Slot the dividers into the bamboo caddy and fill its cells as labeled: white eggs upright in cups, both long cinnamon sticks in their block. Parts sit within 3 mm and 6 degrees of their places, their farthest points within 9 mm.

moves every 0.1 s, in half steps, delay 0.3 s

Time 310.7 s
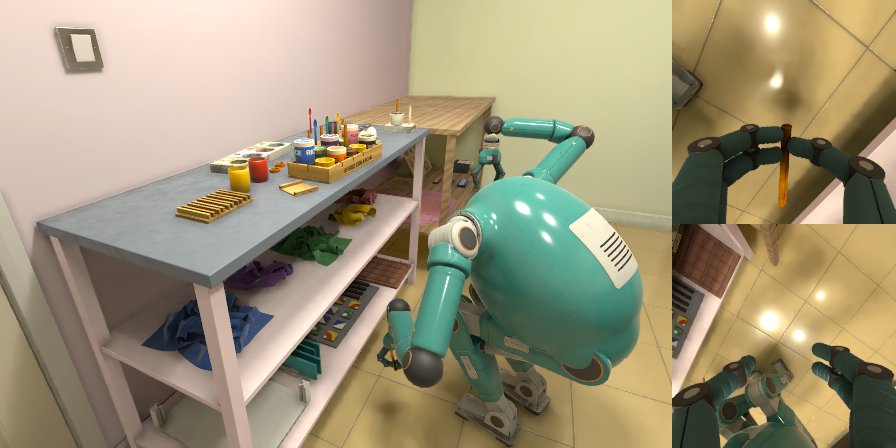C524 R649625615501600500599499514061t500460645i512538647m488538647e720577595 L543741491499600500400499498004t500513630i512491630m488491631e545668418

L500498500
R500494500e501490492 L500494500500498500500e506498499
R502488498e501482490 L500488500e512496500
R502480498e501478492 L502482500e512492500
R500474500e501474496 L500476500e510486499
R500468500e501468496 L498468500e510480499
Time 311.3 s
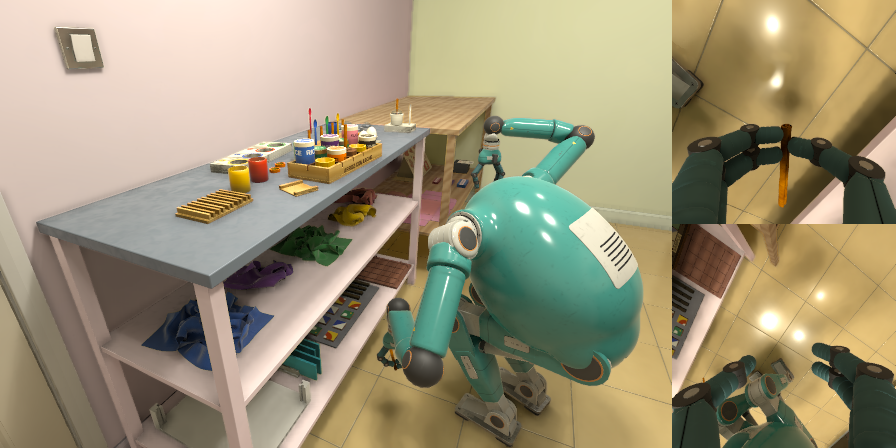C524 R649625615501600500599499514061t500460645i512538647m488538647e720576595 L543741491500600500400500497004t500513630i512491630m488491631e546668418

R500460498e502464496 L500460500e510474499
R500454498502500502500e502462498 L500454500e508470499
R500450500e502458500 L500450502e508466499
R500448500e500454500 L500450502e508464499
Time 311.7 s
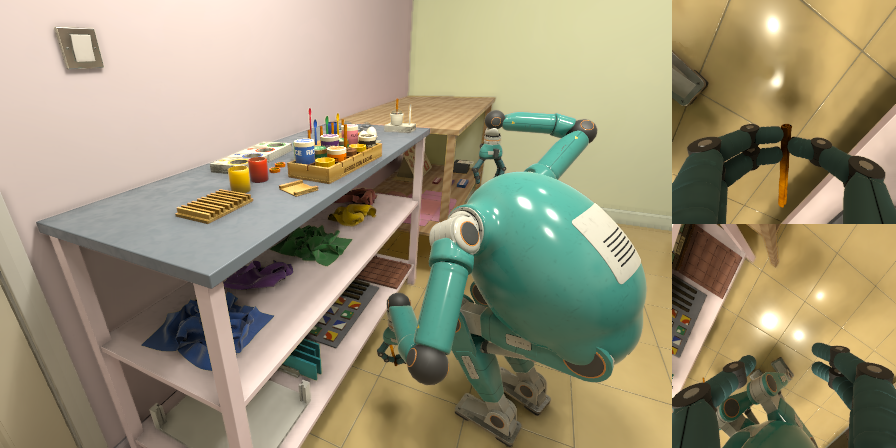C524 R649619615501600500599499514061t500460645i512538647m488538647e720570594 L543735491500600500400500497004t500513630i512491630m488491631e548665418

R500452500e500454502 L498454500e506464499
R502458500e502456502 L498458500500500500500e506464499
R500458500e502456502 L500456502e506462499
R500458500e502456502 L502456500e506462499
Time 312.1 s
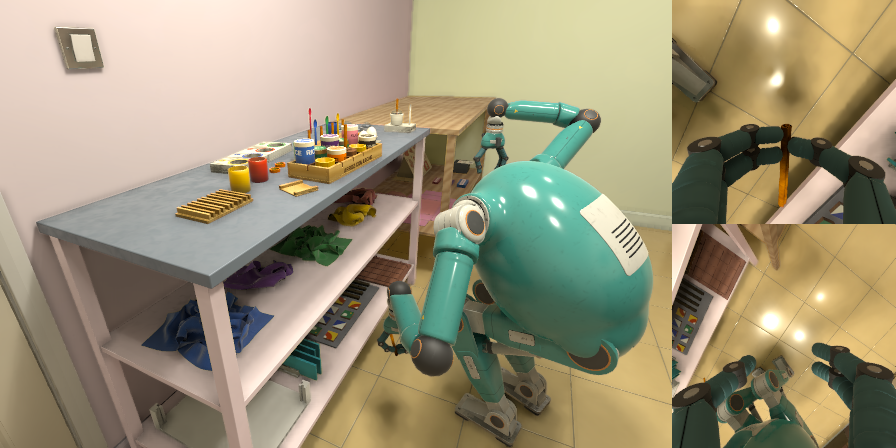C524 R649608615500600500599500514061t500460645i512538647m488538647e720561593 L543724491499600500400499497004t500513630i512491630m488491631e550657417

R500460500e502456502 L500462500e506462499
R500460500e502458502 L500462500e506462501
R500458500e501458504 L498458502e506462501
R500460500e501458504 L500458502e506460501
